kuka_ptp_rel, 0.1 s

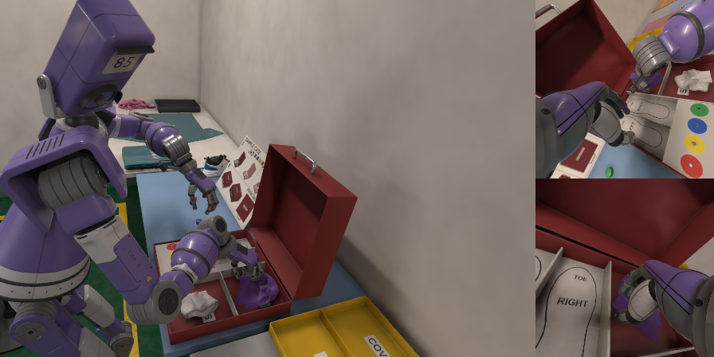R joints 39 20 -50 101 -8 -88 72, 471 -90 28, 5 -2 -100, 92 -38 5, 34, tips 15 22 125, 24 71 125, 6 71 125, -10 40 66. L joints 75 60 -73 139 48 -65 40, 363 98 194, 0 0 -100, -77 64 0, 34, tips 15 -22 124, 24 -71 125, 7 -72 125, -10 -40 66. Torso joints 494. Base. Camera 137 -867 806, 39 81 -44, 92 -39 10

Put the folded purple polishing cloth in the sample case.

R: PTP_REL {A1 -0.08, A2 -0.10, A3 -0.02, A4 -0.58, A5 -0.11, A6 0.52, A7 0.11}
R: GRIP(34.1)
L: PTP_REL {A1 0.02, A2 -0.04, A3 0.00, A4 -0.10, A5 0.05, A6 0.02, A7 -0.05}
L: GRIP(33.6)
